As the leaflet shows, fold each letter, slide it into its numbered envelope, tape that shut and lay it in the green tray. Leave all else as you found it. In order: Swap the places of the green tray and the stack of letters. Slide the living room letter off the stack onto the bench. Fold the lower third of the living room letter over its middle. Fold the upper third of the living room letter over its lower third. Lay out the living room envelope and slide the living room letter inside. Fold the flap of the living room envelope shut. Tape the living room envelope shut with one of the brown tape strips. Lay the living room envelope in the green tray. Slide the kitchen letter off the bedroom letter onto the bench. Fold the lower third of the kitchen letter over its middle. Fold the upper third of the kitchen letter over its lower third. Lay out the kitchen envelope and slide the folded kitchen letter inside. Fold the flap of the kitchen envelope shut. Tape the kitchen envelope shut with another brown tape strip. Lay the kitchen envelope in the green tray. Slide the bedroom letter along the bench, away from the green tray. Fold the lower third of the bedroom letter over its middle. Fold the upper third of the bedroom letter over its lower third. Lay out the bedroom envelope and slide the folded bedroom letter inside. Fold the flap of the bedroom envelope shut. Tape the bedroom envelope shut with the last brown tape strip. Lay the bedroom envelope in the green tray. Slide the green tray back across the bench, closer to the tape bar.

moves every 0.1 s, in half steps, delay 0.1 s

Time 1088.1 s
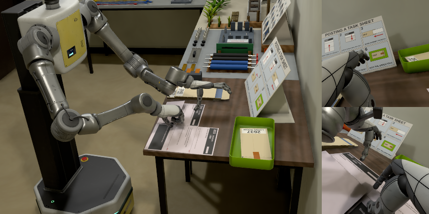C529 R498744639518595527597478513017t515527633i516576635m507547580r489544571e392695571 L546735660538586466407536488104t506539615i525357612m506357612r488357608e449712743

L521532482e511486464
Rt499496502 L504534493e497498482
L484526506e489510502
Rt499495502 L470510510e484518514
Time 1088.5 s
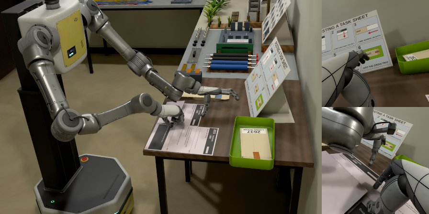C529 R498744639517595527597479513017t515527633i516576635m507547580r489544571e392695571 L552740655537587469407535487104t506539615i525357612m506357612r488357608e453708735

L463504510e479520518
Rt499494501 L463504510t500501499e481518519
L463502510e488512526
R499510502 L465504511e498506529
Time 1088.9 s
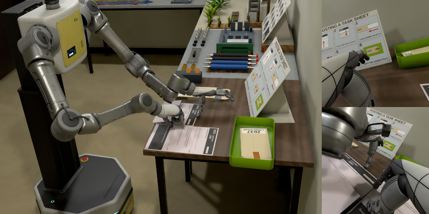C529 R498744639518595527597478513017t515528635i516576635m507547580r489544571e392695571 L545742656537587468407535487104t506539615i525357612m506357612r488357608e449712739

R498488503t499493500 L477504507t500501499e503500521
R494466506499502497500
R470454517493514489500t500497500e476522508 L496502502501500498500
R444460528487526480500t501503500
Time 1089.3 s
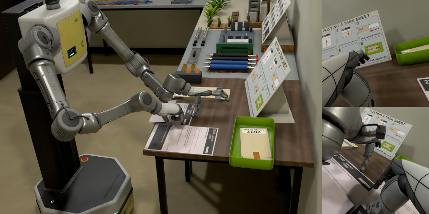C529 R498741639518595527597478512023t514522635i516576635m507547580r489544571e392694570 L541742657537587468407534487104t506539615i525357612m506357612r488357608e449713743

R424476537484536473500
R418492540482542472500t501503500
R416500543480544471500e419600605
R417500545479544470500e427584608
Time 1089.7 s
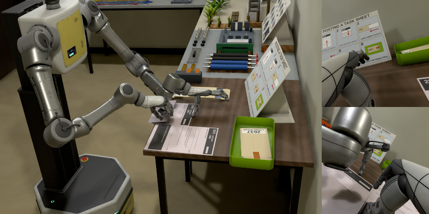C529 R485735644538592511593463493020t514525635i516576635m507547580r489544571e378711581 L541742658537587469407535487104t506539615i525357612m506357612r488357608e449713743

R417500545480544468500e431570608
R420504544480542468500e438556605 Lt500501499
R429510548479536466500e451538588
R440516550480528461500e468524570
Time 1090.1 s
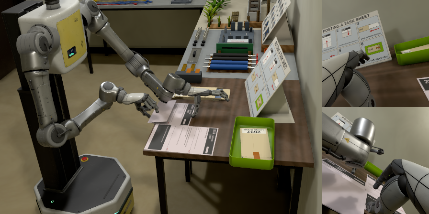C529 R469735652556581484577442473020t514525635i516576635m507547580r489544571e363726603 L541742658537587469407535487104t506539615i525357612m506357612r488357608e449713743

R458524551480514457500e487514544
R473530549480504454500e507508526
R482536548480496454500e523504519
R487536546480494454500e534502521
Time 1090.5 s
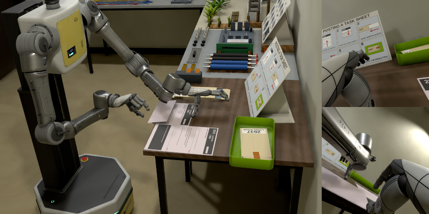C529 R460738661574558466552419475020t514525635i516576635m507547580r489544571e359730613 L541742658537587469407535486104t506539615i525357612m506357612r488357608e449713743

R490536546480492454500
R492536547480492454500
R497536543481494455500
R507532538482494460500
